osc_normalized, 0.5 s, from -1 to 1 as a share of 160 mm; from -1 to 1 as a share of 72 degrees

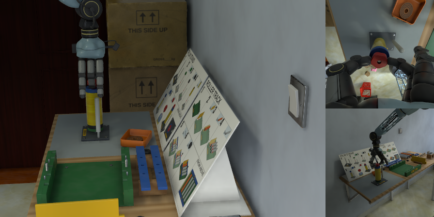R 409 752 184, 0 0 -100, 37 -93 0, 36, tips 0 -33 158, 30 99 175, 0 27 160, -30 99 175. Camera 1217 -962 723, -29 90 -32, 95 30 -1

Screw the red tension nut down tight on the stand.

[0.004, 0.003, -0.001, 0.005, 0.000, -0.668, 0.52, 0.000, -0.077, 0.025, 0.000, 0.000, 0.000, 0.000, 0.143, 0.062, 0.000, 0.000, 0.000]
